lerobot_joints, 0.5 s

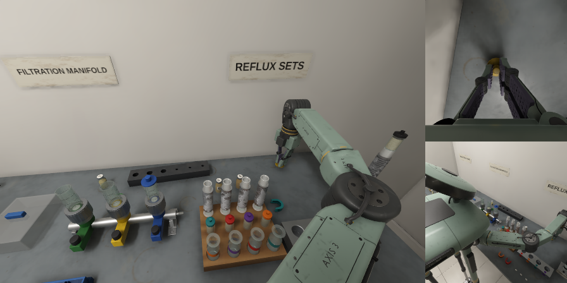R joints 63 98 -86 60 -85 98 62, 773 -354 881, 0 0 -100, -91 -42 0, 11. Torso joints 605. Base. Camera 245 -7 1354, 83 -7 -55, -8 -100 0
{"j1.pos": 63.0, "j2.pos": 98.1, "j3.pos": -86.1, "j4.pos": 59.5, "j5.pos": -84.9, "j6.pos": 97.5, "j7.pos": 62.0, "grip.pos": 10, "t1.pos": 605.5, "forward.pos": 0.0, "left.pos": 0.0, "turn_left.pos": 0.0}

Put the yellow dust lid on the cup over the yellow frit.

{"j1.pos": 65.2, "j2.pos": 102.3, "j3.pos": -82.7, "j4.pos": 68.9, "j5.pos": -81.0, "j6.pos": 101.0, "j7.pos": 69.6, "grip.pos": 6, "t1.pos": 605.5, "forward.pos": -0.1, "left.pos": 0.1, "turn_left.pos": 0.0}
